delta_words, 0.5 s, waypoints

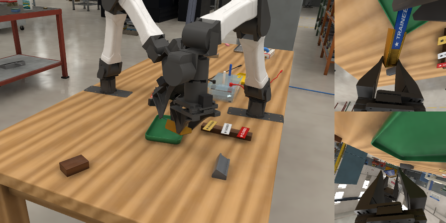R 13 386 811, 11 52 -85, 79 48 39, 42. L 60 373 720, 3 99 -10, 85 3 53, 36. Camera 454, 2 41 91, 100 -4 0

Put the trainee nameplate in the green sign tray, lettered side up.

R right 0 tipaway 0 close 9 L right 0 close 10
